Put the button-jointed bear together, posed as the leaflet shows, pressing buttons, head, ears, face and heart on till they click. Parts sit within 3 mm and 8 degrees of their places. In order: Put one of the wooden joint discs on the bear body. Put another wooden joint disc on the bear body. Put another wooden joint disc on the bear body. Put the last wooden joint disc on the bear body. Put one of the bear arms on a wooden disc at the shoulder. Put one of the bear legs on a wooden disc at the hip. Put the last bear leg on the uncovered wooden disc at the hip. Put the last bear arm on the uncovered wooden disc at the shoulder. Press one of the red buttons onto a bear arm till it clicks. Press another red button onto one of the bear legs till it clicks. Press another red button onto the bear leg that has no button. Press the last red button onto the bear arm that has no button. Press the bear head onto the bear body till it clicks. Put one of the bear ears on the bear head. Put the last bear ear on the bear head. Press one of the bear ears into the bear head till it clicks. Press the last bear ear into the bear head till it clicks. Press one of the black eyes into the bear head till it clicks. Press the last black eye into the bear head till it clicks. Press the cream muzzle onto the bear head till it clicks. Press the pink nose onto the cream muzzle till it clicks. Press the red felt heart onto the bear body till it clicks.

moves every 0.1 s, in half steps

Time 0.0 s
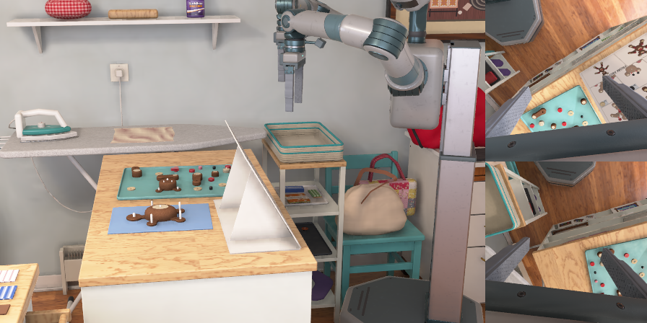C517 R539606865500600500472500404128e575552941 L539612769500600500472500404128e597552707

R504498502 L503498501
R504494502 L503492501
R504482502e498486497 L503480501e497482502
R503464501e498468497 L504462502e497464502
R503444501e499452496 L504444502e497448502
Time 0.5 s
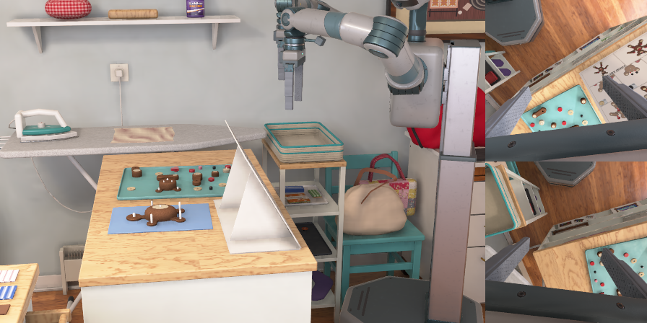C517 R539603865501600500472500404128e575549941 L539610769500600500472500404128e597549707

R503436501e499446496 L504436502e498442504
R504436502e499446496 L504436502e498442504
R504442502e498448497 L504442502e497444502
R504444502e498448497 L504444502e497444502
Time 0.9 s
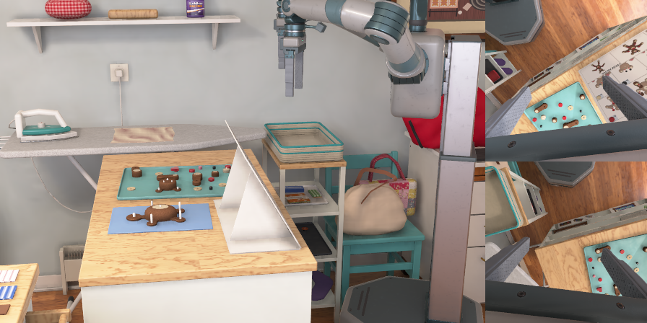C517 R539593865500600500472500404128e575540941 L539599769500600500472500404128e598540707

R503444501e498448497 L503446501e497444502
R503448501e498450497 L503448501e497446502
R503456501e496456498 L504456502e494452499
R504474502e496472501 L504472502e494468499
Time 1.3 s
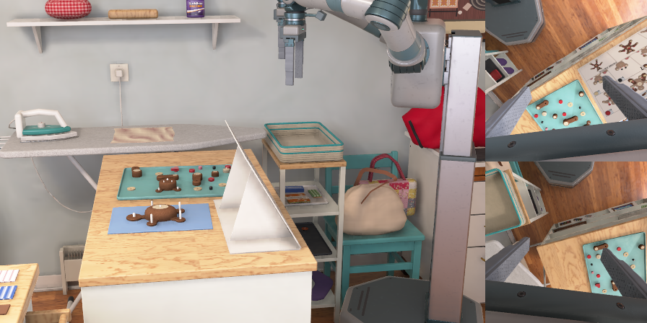C517 R539584864500600500472500404128e575531941 L539591769500600500472500404128e598531707

hold
hold
hold
hold
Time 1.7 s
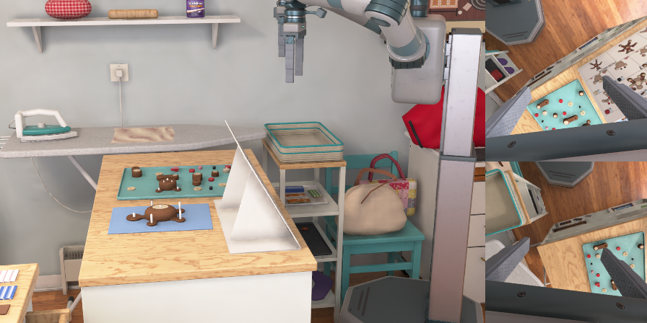C517 R539583865500600500472500404128e575529941 L539590769500600500472500404128e597529707

hold
hold
B502503504
B506509510
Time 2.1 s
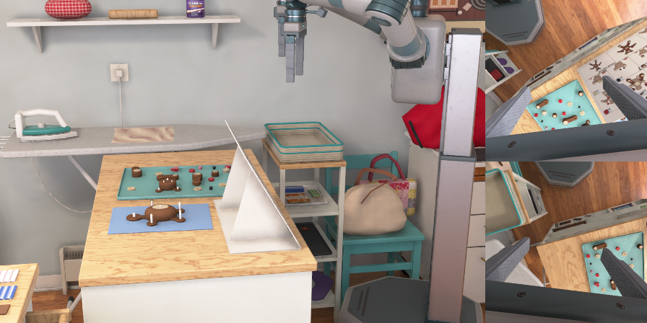C517 R539583864500600500473500404128e574529940 L540589768500600500473500404128e598529706

B511517518
B516524526
B520531534
B524538541
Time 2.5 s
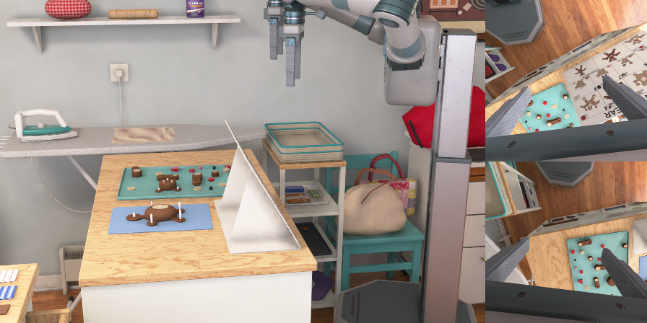C517 R527583843500600500481500402128e559529925 L537590748500600500481500402128e600529694

B527543547
B530548552
B532552557
B534556561
